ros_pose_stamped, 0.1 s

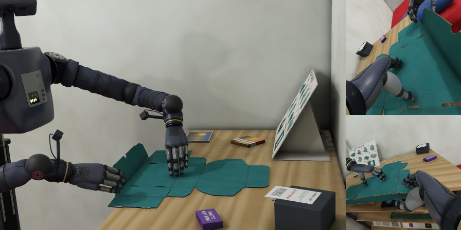R 446 -177 49, 29 78 -55, 96 -25 16, 51, tips 15 14 124, 21 80 125, 4 79 125, -12 80 122, -27 82 109. L 577 33 15, 2 -3 -100, -26 96 -3, 96, tips 14 11 123, 21 -105 124, 4 -105 125, -13 -107 122, -28 -104 102. Base. Camera 975 -1390 510, -26 94 -21, 97 25 -6
right_pose: {position: {x: 0.4463, y: -0.1767, z: 0.0486}, orientation: {x: -0.673, y: -0.569, z: -0.412, w: 0.232}}
right_gripper: {position: 0.0507}
right_thumb: {thumb_x: 0.0152, thumb_y: 0.0138, thumb_z: 0.1241}
right_index: {index_x: 0.0210, index_y: 0.0796, index_z: 0.1254}
right_middle: {middle_x: 0.0040, middle_y: 0.0794, middle_z: 0.1253}
right_ring: {ring_x: -0.0124, ring_y: 0.0803, ring_z: 0.1216}
right_little: {little_x: -0.0273, little_y: 0.0818, little_z: 0.1091}
left_pose: {position: {x: 0.5765, y: 0.0329, z: 0.0151}, orientation: {x: -0.133, y: 0.991, z: -0.015, w: 0.010}}
left_gripper: {position: 0.0960}
left_thumb: {thumb_x: 0.0144, thumb_y: 0.0105, thumb_z: 0.1233}
left_index: {index_x: 0.0212, index_y: -0.1055, index_z: 0.1239}
left_middle: {middle_x: 0.0037, middle_y: -0.1051, middle_z: 0.1253}
left_ring: {ring_x: -0.0125, ring_y: -0.1069, ring_z: 0.1216}
left_little: {little_x: -0.0281, little_y: -0.1044, little_z: 0.1022}
base: {forward: 0.0000, left: 0.0000, turn_left: 0.000}

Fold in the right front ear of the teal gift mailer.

right_pose: {position: {x: 0.4772, y: -0.1782, z: 0.0534}, orientation: {x: -0.663, y: -0.582, z: -0.398, w: 0.252}}
right_gripper: {position: 0.0511}
right_thumb: {thumb_x: 0.0147, thumb_y: 0.0128, thumb_z: 0.1240}
right_index: {index_x: 0.0210, index_y: 0.0792, index_z: 0.1247}
right_middle: {middle_x: 0.0040, middle_y: 0.0796, middle_z: 0.1253}
right_little: {little_x: -0.0273, little_y: 0.0817, little_z: 0.1089}
left_pose: {position: {x: 0.5752, y: 0.0351, z: -0.0051}, orientation: {x: -0.134, y: 0.991, z: -0.008, w: 0.000}}
left_gripper: {position: 0.0856}
left_thumb: {thumb_x: 0.0184, thumb_y: 0.0025, thumb_z: 0.1253}
left_index: {index_x: 0.0213, index_y: -0.1055, index_z: 0.1239}
left_middle: {middle_x: 0.0039, middle_y: -0.1040, middle_z: 0.1265}
